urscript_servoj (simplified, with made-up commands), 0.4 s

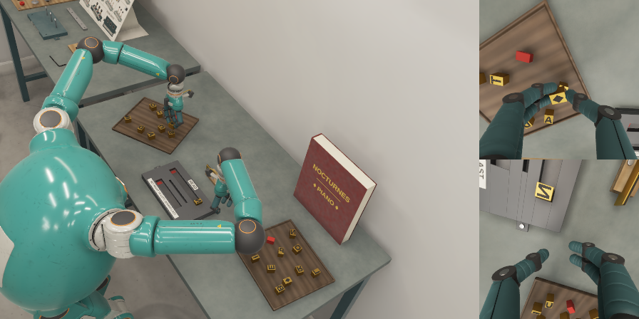R joints 107 69 -75 113 97 -86 51, 463 -172 62, 1 0 -100, 95 30 1, 30, tips 0 -24 145, 12 23 146, -12 24 146. L joints 122 74 -101 95 -73 77 -48, 537 266 69, 0 1 -100, -3 -100 -1, 15, tips 0 17 144, 12 -11 145, -12 -19 147. Torso joints 412. Base. Camera -229 -929 1336, 49 51 -71, 79 -59 12
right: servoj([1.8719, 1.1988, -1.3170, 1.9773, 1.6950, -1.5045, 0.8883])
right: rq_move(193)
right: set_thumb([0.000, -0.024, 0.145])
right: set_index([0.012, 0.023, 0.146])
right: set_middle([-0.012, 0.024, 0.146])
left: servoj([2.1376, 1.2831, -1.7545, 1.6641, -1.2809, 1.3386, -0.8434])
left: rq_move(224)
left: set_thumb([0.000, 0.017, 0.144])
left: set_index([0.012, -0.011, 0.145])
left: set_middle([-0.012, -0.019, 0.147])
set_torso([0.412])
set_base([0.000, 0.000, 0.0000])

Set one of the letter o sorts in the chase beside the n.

right: servoj([1.8166, 1.3309, -1.3240, 1.7871, 1.7048, -1.4966, 0.5488])
right: set_middle([-0.012, 0.024, 0.147])
left: servoj([2.2622, 1.1289, -1.7954, 1.9281, -1.2680, 1.2531, 0.0228])
left: rq_move(254)
left: set_thumb([0.000, 0.012, 0.142])
left: set_index([0.012, -0.012, 0.145])
left: set_middle([-0.012, -0.010, 0.145])
set_base([0.000, 0.000, 0.0001])
